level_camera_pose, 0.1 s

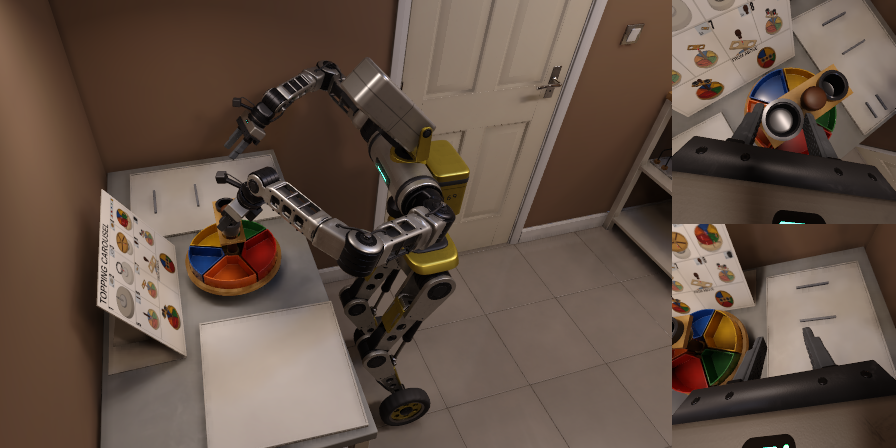R -300 951 1370, -66 70 -28, -39 0 92, 51. L -252 936 1029, -51 82 26, 47 1 88, 55. Base. Camera 1188, 2 68 74, 100 -3 0
R425738593434570472461500592051 L437734507449582526547501588055 B500500500

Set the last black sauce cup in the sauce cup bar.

L437737507449582526547501588045
